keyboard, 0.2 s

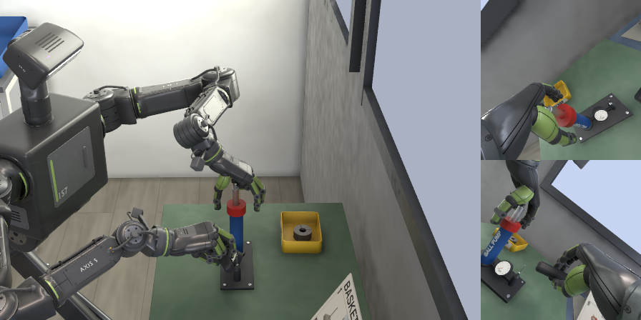R -40 982 1217, 56 82 16, 79 -58 22, 17, tips 15 30 124, 24 60 126, 6 62 126, -10 43 56, -22 42 50. L -7 973 1399, 0 100 1, -100 0 0, 78, tips 16 0 125, 23 -93 126, 6 -93 125, -10 -40 66, -21 -39 59. Base. Camera 1128, 0 52 86, 100 0 0

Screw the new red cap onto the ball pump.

R> s1 x15 L> s1 x1
